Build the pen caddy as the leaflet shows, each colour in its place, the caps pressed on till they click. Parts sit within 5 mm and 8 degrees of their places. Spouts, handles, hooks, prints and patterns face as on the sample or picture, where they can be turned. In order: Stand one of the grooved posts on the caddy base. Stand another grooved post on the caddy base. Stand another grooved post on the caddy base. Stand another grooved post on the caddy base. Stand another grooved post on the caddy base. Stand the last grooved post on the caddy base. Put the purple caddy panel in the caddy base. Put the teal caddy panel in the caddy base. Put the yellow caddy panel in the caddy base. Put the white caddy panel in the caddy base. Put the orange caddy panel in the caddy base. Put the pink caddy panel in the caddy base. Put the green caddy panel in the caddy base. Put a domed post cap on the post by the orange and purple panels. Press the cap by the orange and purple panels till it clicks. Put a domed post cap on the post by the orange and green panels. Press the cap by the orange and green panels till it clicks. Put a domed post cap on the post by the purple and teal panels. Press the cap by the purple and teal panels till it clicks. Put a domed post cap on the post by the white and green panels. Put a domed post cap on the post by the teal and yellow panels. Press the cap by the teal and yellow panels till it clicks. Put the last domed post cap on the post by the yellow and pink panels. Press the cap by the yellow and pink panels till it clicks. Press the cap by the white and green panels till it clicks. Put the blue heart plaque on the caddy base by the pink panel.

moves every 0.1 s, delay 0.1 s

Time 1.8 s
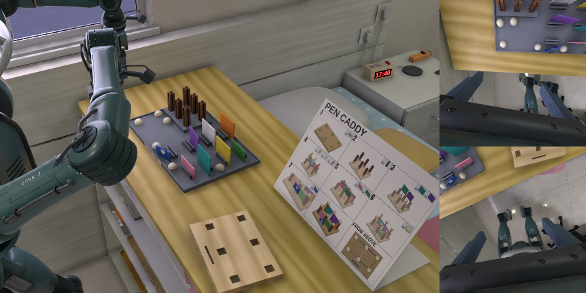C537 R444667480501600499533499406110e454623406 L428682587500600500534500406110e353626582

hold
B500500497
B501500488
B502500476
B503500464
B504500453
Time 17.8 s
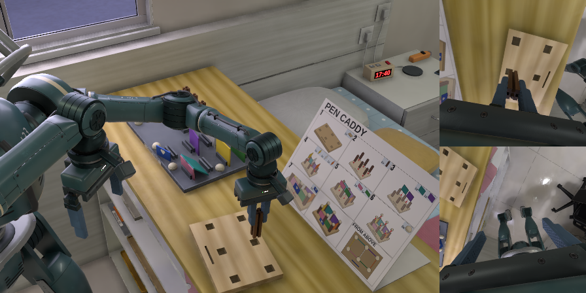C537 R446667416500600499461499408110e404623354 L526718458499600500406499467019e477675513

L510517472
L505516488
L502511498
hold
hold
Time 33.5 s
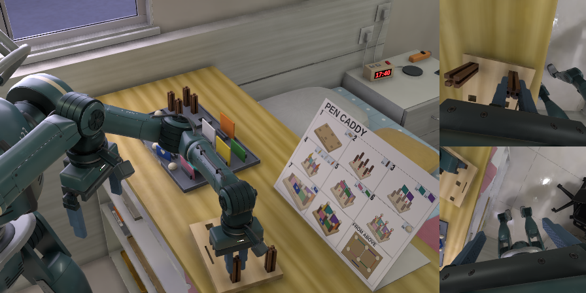C537 R445667416500600499461499408110e404623354 L511732437501600499406500467020e476684504

L499513501
hold
L499512501
L499507500
L500502500501500501514
L500501500
L500500500
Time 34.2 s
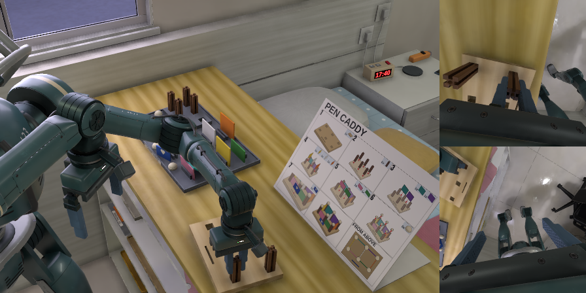C537 R446667416500600499461499408110e404623354 L511732437501600499406500467021e476684504

hold
L500497500
L500486500
L499473503
L496466515
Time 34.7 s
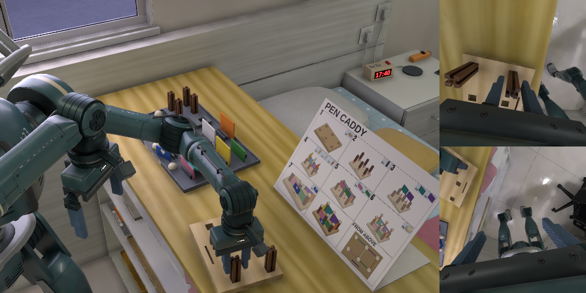C537 R446667416500600499461499408110e404623354 L511730437500600499406500467034e476683503

L493467528500499500503
L490479541500498500500
L487492549
L486498553501498501500e487500552
L486498552e484497550
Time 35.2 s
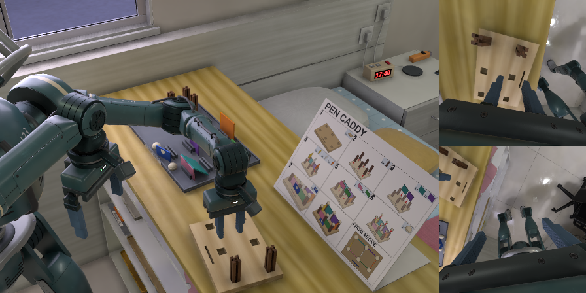C537 R446667416500600499461499408110e404623354 L507716454501600499406500465037e475680520

L485499552500498501500e480496550
L486499553500498500500
L486499553500498500500
L486499552
L486499552500498501500
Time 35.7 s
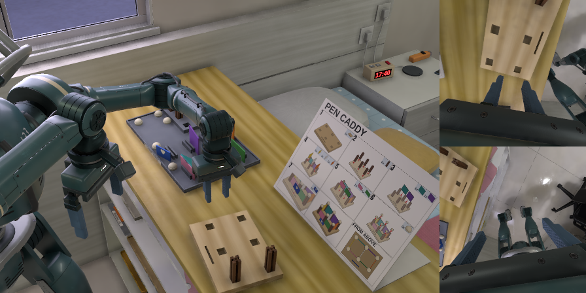C537 R446667416500600499461499408110e404623354 L500716483501600499408501461037e464677548

L486499552
L486498552501498500500
L486498552501498500500
L486498552
L486499553500498500500
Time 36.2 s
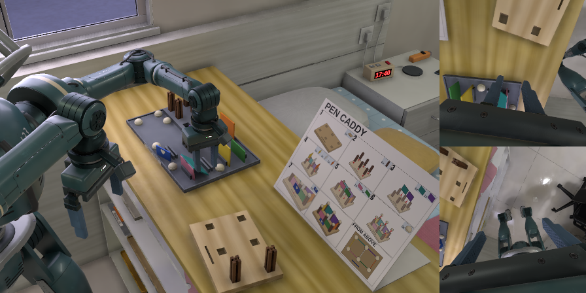C537 R446667416500600499461499408110e404623354 L493715512501600499409501458037e444669569

L486499552
L486498552500498501500
L487498552500498501500e462481510
L487499552500498500500e464486507
L486499552e464486505
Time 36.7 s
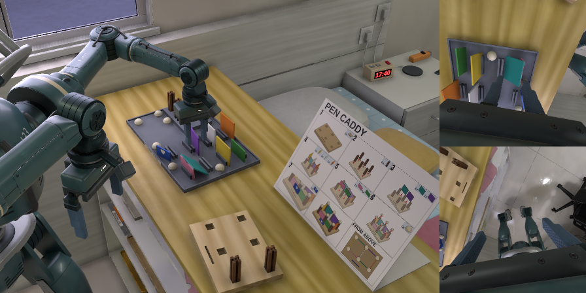C537 R446667416500600499461499408110e404623354 L486714540500600499411500455037e421657579

L486498553501498500500
L486498552501498500500
L486498553501498500500
L486499553500498500500
L486499552500498500500
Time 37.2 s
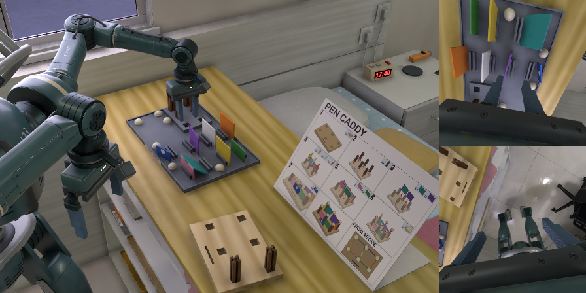C537 R446667416500600499461499408110e404623354 L479713569501600499412500452037e404650581

L486498552
L487498552501498500500
L487499552
L487501548500498500500
L491509534
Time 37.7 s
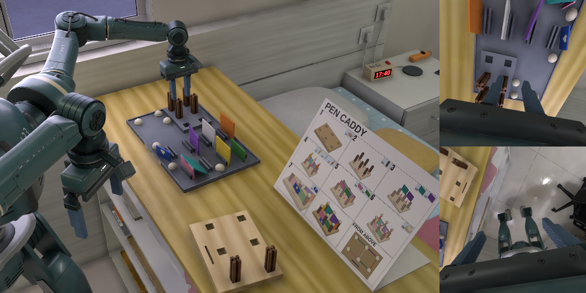C537 R446667416500600499461499408110e404623354 L472712598501600499414500449037e399648580

L496515517
L499512506501500500500
hold
hold
hold
